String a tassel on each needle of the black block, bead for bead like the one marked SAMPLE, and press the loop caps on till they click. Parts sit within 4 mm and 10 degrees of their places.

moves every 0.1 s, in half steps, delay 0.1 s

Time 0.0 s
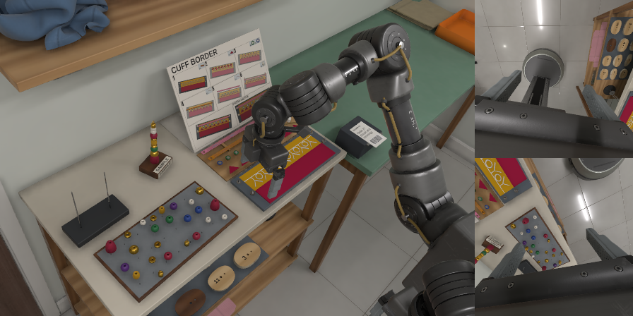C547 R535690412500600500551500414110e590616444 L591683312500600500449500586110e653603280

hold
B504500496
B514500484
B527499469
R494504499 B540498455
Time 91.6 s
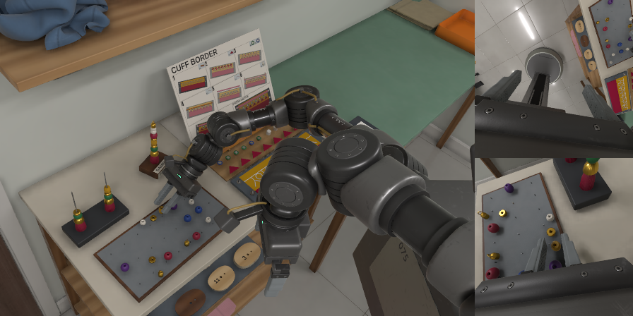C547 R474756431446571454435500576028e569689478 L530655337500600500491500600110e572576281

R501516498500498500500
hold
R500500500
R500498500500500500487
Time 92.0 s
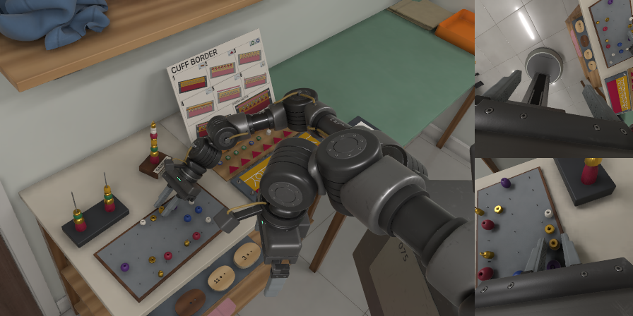C547 R474758431446571454434500575028e569690478 L530655337500600500491500600110e572576281

hold
hold
R500500500500500500495
hold
hold
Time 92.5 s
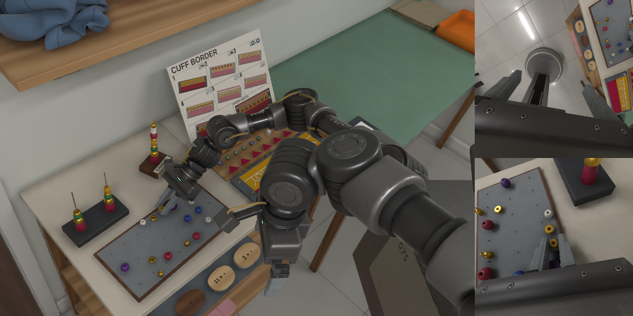C547 R474758431446571454434500575018e569690478 L530655337500600500491500600110e572576281

R501484498
R499466497500502500500
R492442498500506500500
R483426493500510500500
R466428483500518500500
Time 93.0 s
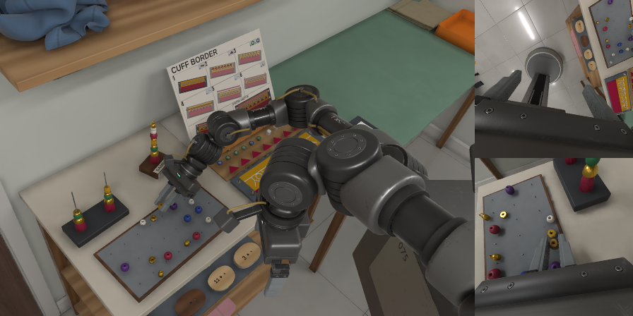C547 R473749431445571455437500578018e569685479 L530655337500600500491500600110e572576281

R447438472501528498500
R436446468501534498500
R434446467500536500500
R436448468500536500500
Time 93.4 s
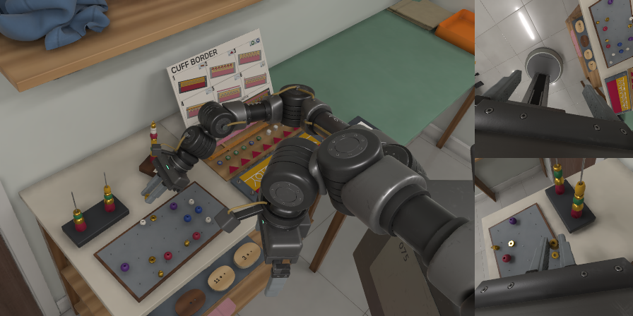C547 R461736425437571468454500589018e558686474 L530655337500600500491500600110e572576281

R437446469500538500500
R439448470502538501500
R437448469502536501500
R436448468500536500500
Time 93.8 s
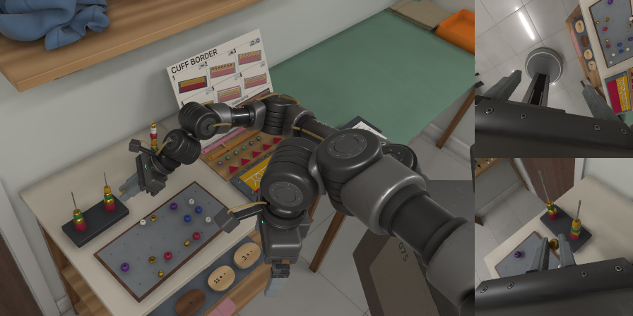C547 R447725419430570486480500598018e543686463 L530655337500600500491500600110e572576281

R437450469501536498500
R435454472501532498500
R436462479502524501500
R449476489502514501500
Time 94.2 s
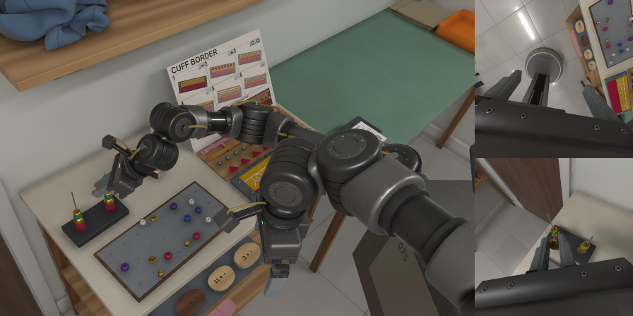C547 R433714413430571503505501600018e527681447 L530655337500600500491500600110e572576281

R463488500500508500500
R481496505
hold
R500500500
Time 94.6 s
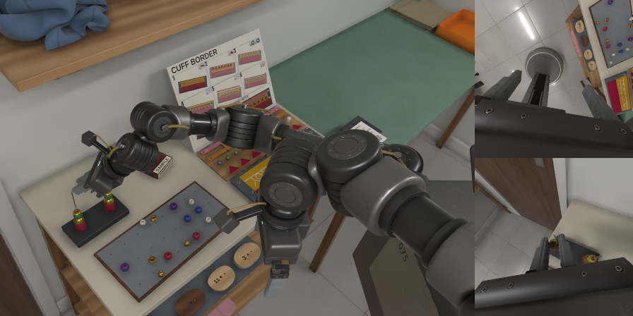C547 R426712412430571507510500599018e524679443 L530655337500600500491500600110e572576281

hold
R499500497
hold
R491500499
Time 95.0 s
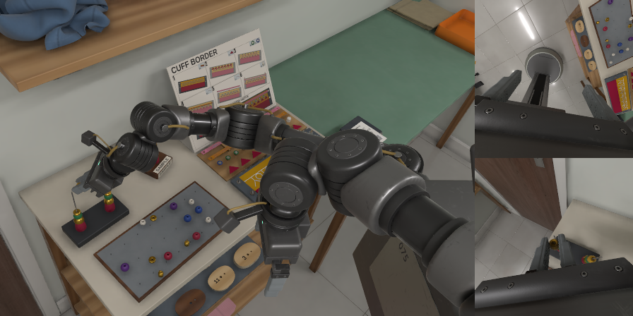C547 R426712412430571507510500600018e524679443 L530655337500600500491500600110e572576281

R478502501
R471508502
R474514501
R484518500
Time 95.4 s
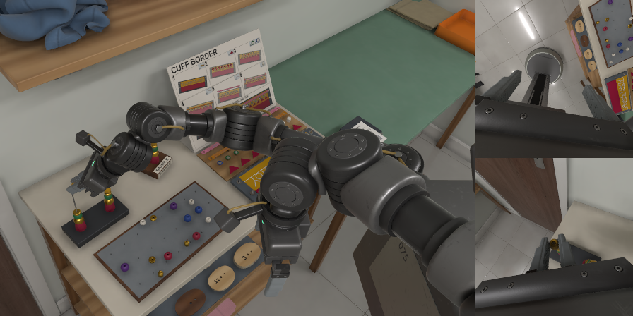C547 R422713412430571507510500600018e522678440 L530655337500600500491500600110e572576281

R495524501
R501538503
R502558501
R500568500
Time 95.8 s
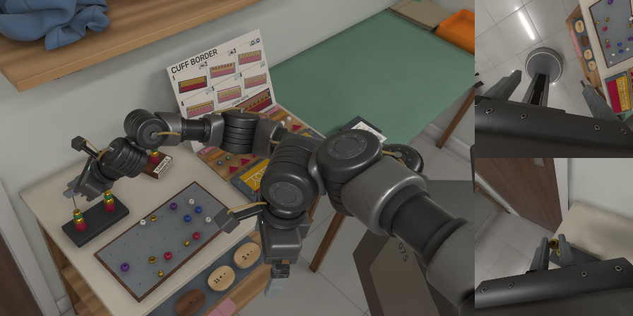C547 R420720413430571507510500600018e523682440 L530655337500600500491500600110e572576281

R500568500
R502556501
R502538501
R503522499500500500510
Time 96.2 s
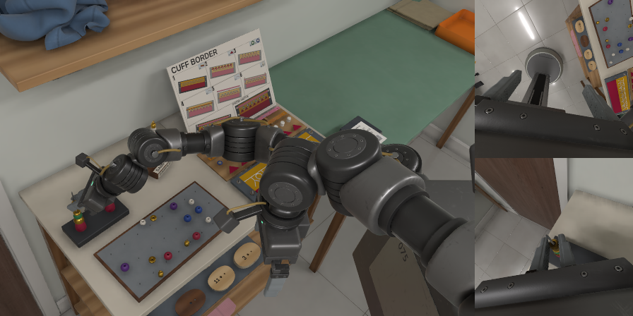C547 R420733413430571507510500600018e525688440 L530655337500600500491500600110e572576281

hold
hold
hold
hold
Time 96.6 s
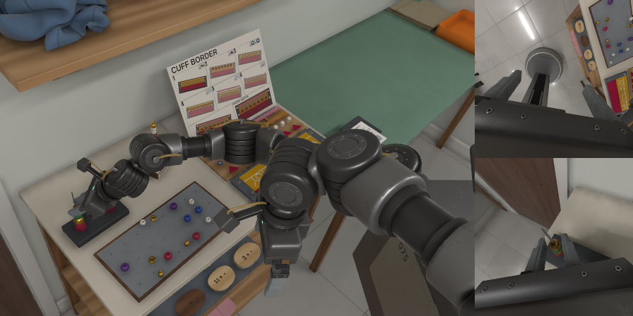C547 R421735413430571507510500600028e525688440 L530655337500600500491500600110e572576281

hold
R514496499
R534492497
R562492496500496500500
R583496497500492500500
R593510498500482500500
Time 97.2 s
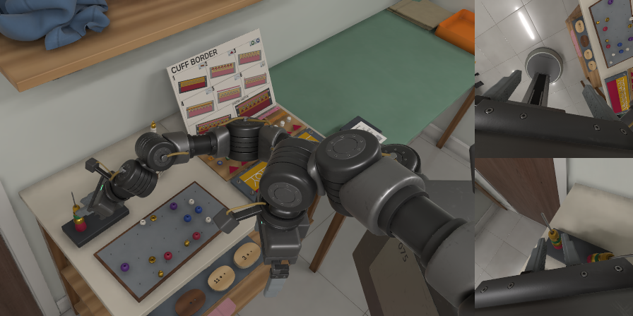C547 R430734412430571506508500600028e531690448 L530655337500600500491500600110e572576281

R594524501500474500500
R596532505500470500500
R596534505500468500500
R592534516498468499500
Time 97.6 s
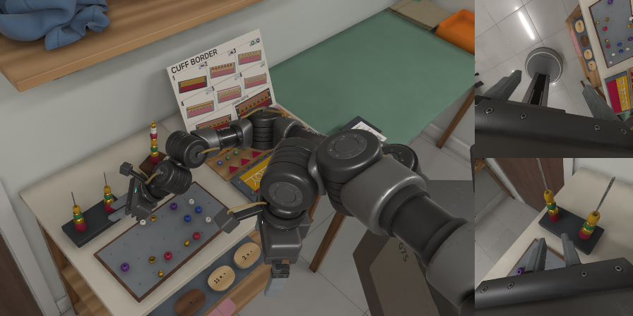C547 R450739413429570493490499599028e547692464 L530655337500600500491500600110e572576281

R582532533498470499500
R562532552500474500500
R541534561500478500500
R521536544498486499500
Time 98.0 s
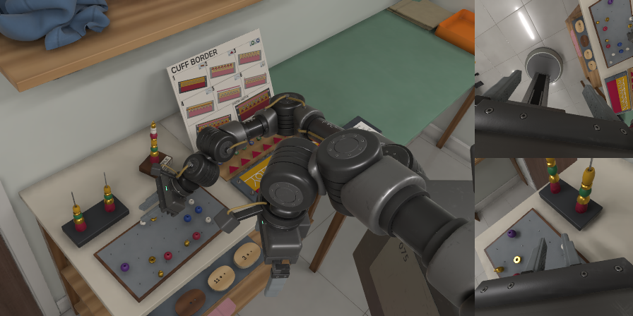C547 R466746421432571479470499595028e563688476 L530655337500600500491500600110e572576281

R509536521
R501524505
R500506500
R503500499
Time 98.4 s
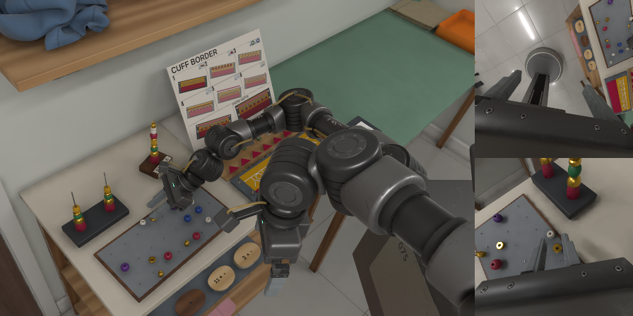C547 R468752425434571476466500594028e565689476 L530655337500600500491500600110e572576281

hold
R502502501
R500514500
R500528500
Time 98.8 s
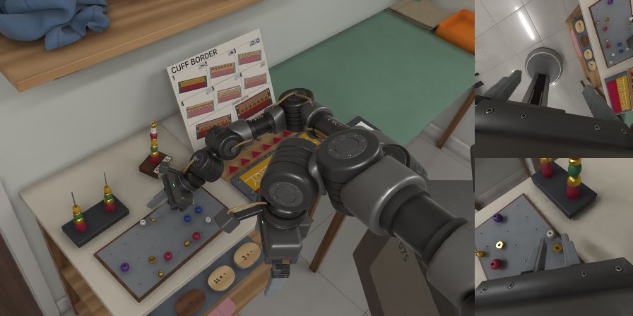C547 R468752425433571476466500594028e565690476 L530655337500600500491500600110e572576281

R500534500
R500528500
R503518499
R502504501502500501500
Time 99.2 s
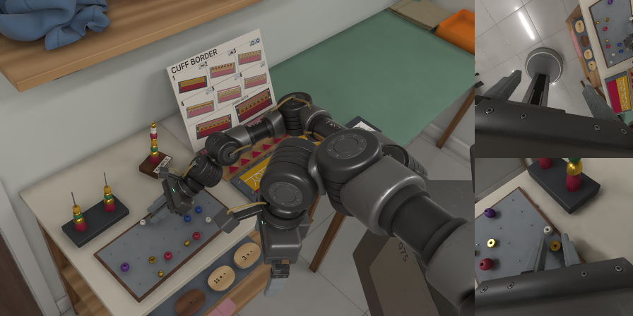C547 R468759425434571476466501594028e565692475 L530655337500600500491500600110e572576281

hold
R498500499500500500487
R498500499
hold
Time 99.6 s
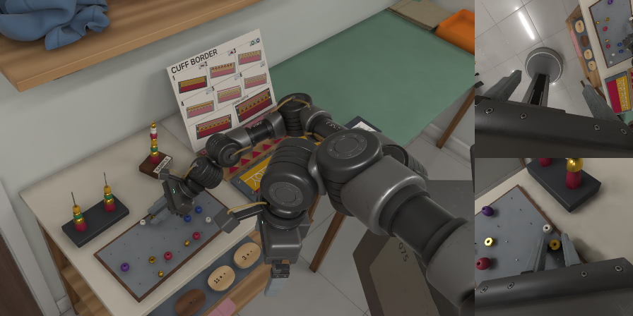C547 R468759425434571476466500594021e565693475 L530655337500600500491500600110e572576281

R500498500500500500494
hold
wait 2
R501486498
R500468500
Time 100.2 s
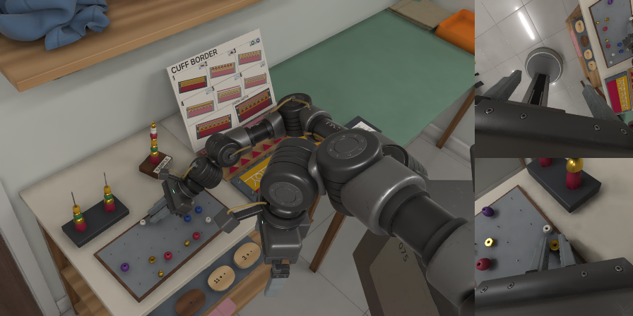C547 R468759425434571476466500594018e565692475 L530655337500600500491500600110e572576281

R496444502
R491426504
R476416509
R463416513500502500500
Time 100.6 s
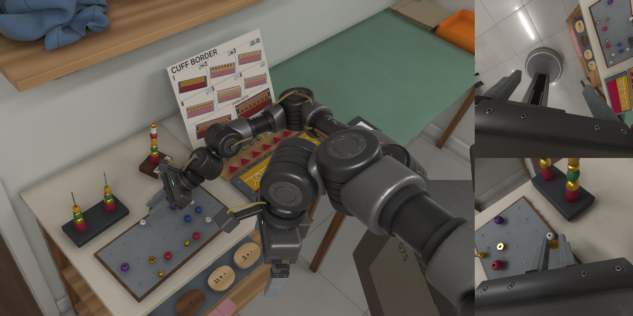C547 R466745426433570476466500594018e564686477 L530655337500600500491500600110e572576281

R452418516
R449418517501502498500
R451418518501502498500
R453420517500504500500
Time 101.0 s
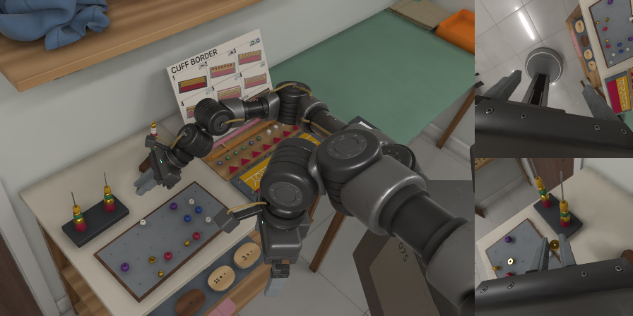C547 R456728430433571477467500594018e556680474 L530655337500600500491500600110e572576281

R449430512
R447442504
R453464498
R465484493
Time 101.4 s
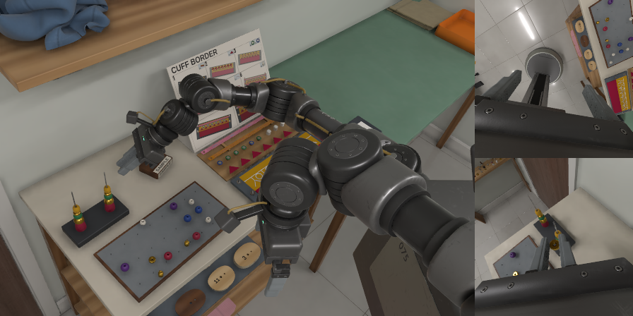C547 R445714432433571478469500595018e547676469 L530655337500600500491500600110e572576281

R481494496
hold
R502500501
hold
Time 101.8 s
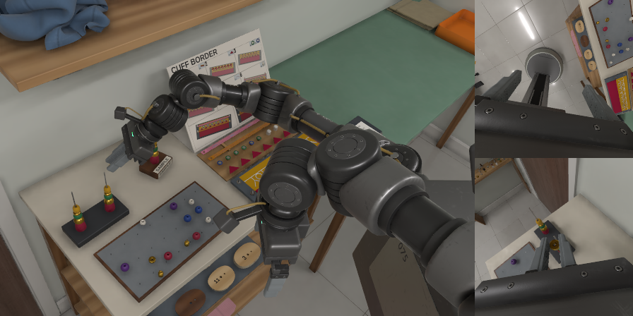C547 R442712431433571478469500595018e545676467 L530655337500600500491500600110e572576281

R498500499
R488502493
R476504489
R475508491
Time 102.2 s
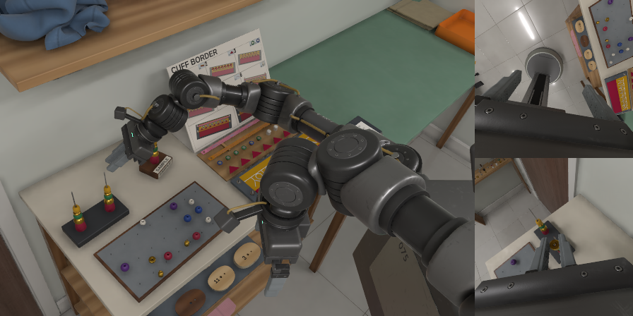C547 R440713431433571478469500595018e542676466 L530655337500600500491500600110e572576281

R479512493
R489516496
R498520499
R503532502
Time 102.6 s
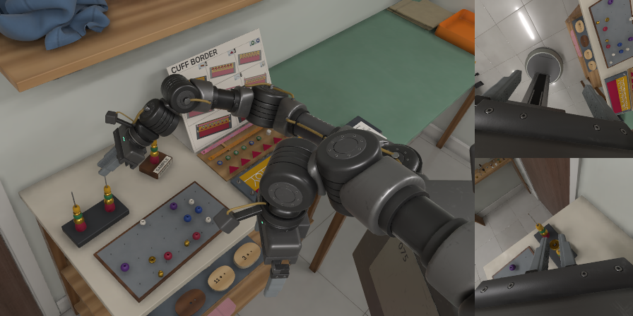C547 R436716429433571478469500595018e541678464 L530655337500600500491500600110e572576281

R502548501
R500554500
R500550500
R500536500
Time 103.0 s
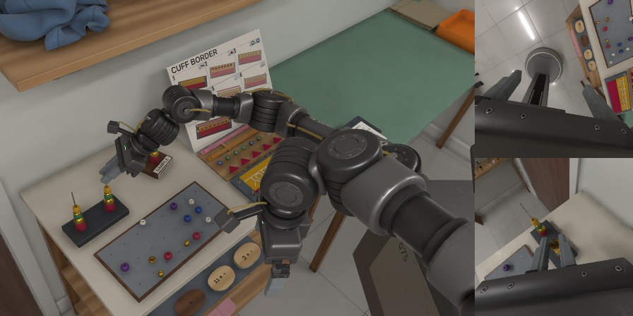C547 R437726430433571478469500595018e542683463 L530655337500600500491500600110e572576281

R503524499500500500510
R502510501500502500509
R500504500
hold
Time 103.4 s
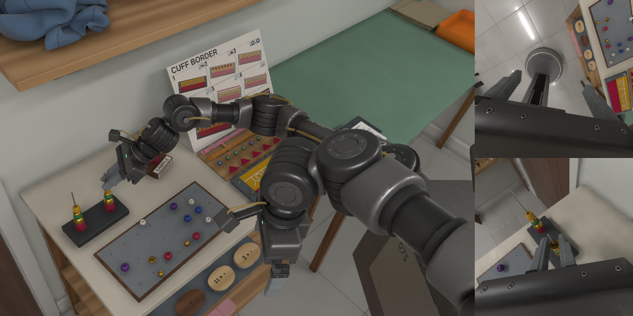C547 R437730430433571478469500595027e542684463 L530655337500600500491500600110e572576281

hold
hold
R516494504
R535490511
R562484520
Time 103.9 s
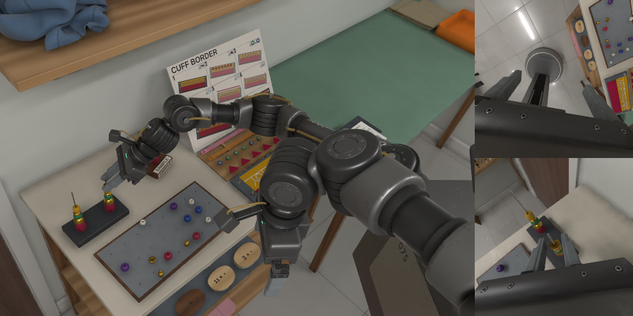C547 R439730430433571479470500595027e545684466 L530655337500600500491500600110e572576281

R584482523
R596478525500502500500
R601478521500504500500
R601478517500504500500
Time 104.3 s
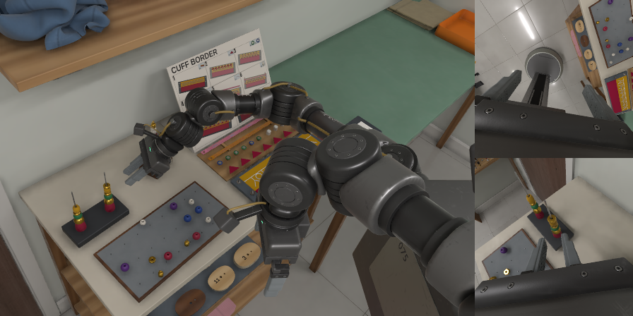C547 R457726435432571480471500596027e562679478 L530655337500600500491500600110e572576281

R602482508498506499500
R590498480498508499500
R570518450500510500500
R534536425500510500500
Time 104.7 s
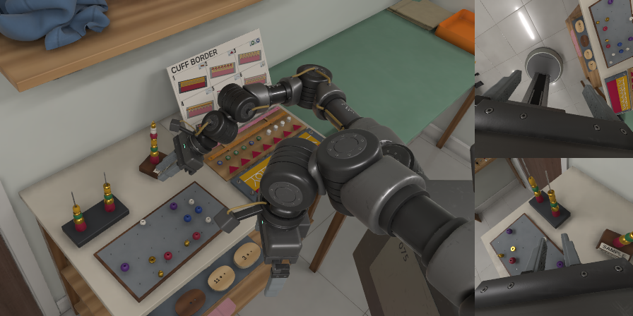C547 R477724434431570483476500597027e574673484 L531655337500600500491500600110e572576281

R499546414499510497500
R480550406499510497500
R476550405500510500500
R479550407500510500500e423560433
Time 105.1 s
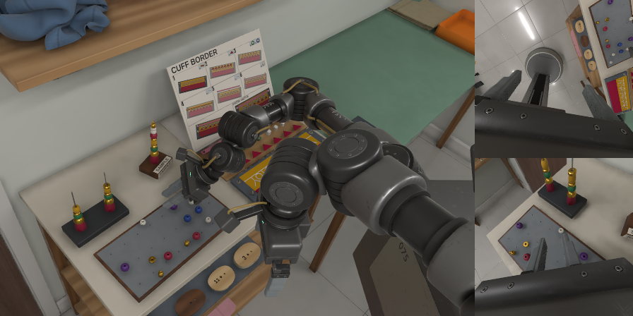C547 R477734415430571488484500599027e559687474 L530655337500600500491500600110e572576281

R482548411502510501500
R482550416502510501500
R483554426500508500500
R487548454500506500500
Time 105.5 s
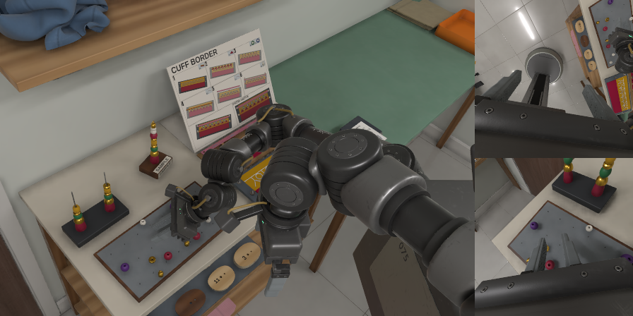C547 R473745397429571494491500600027e546699459 L530655337500600500491500600110e572576281

R497540482
R502522497
hold
R499498497
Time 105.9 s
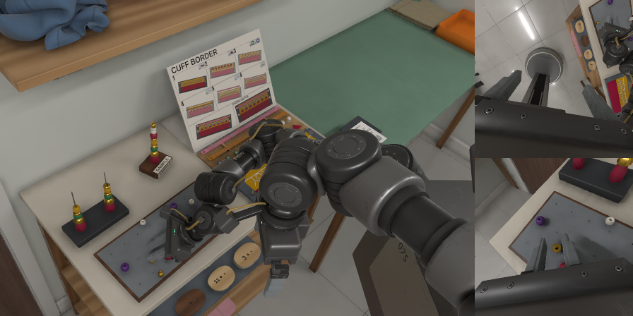C547 R472752392429571495493500600027e546703457 L530655337500600500491500600110e572576281

hold
R498502499
R500516500
R502530501
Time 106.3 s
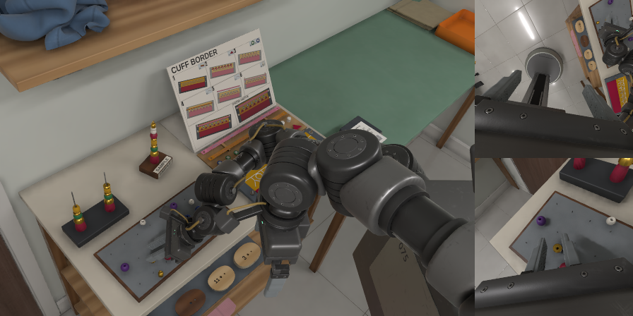C547 R471752392429571495493500600027e547703457 L530655337500600500491500600110e572576281

R502532501
R500526500
R500516500
hold
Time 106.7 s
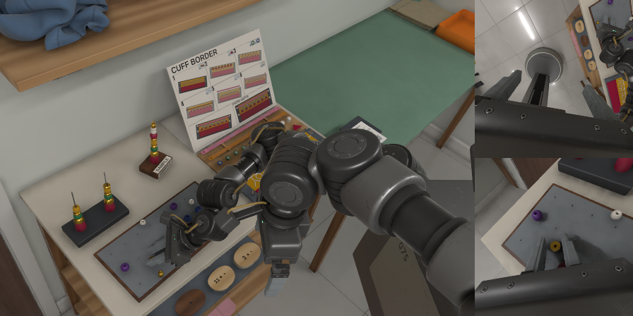C547 R471759392429571495493500600027e549706457 L530655337500600500491500600110e572576281

hold
R502498501500500500487
hold
R500500500
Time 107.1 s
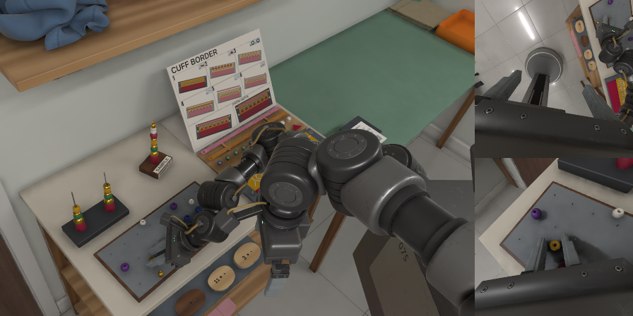C547 R472759392429571495493500600027e549706457 L530655337500600500491500600110e572576281

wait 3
R500500500500500500494
hold
hold
R500484500
R498464499
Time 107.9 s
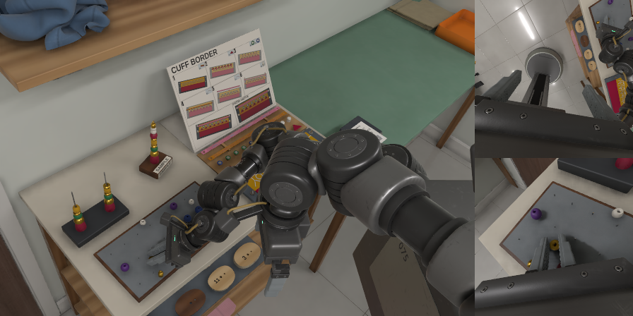C547 R472758392429571495493500600018e549705457 L530655337500600500491500600110e572576281

R489440503
R479426509500502500500
R457424519501506498500
R437428529501508498500
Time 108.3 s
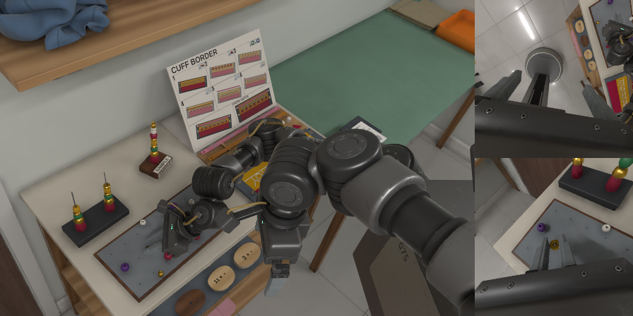C547 R467743395429570496495500600018e542699456 L530655337500600500491500600110e572576281

R427434534501510498500
R426438536500510500500
R427436534500508500500
R429436535500508500500
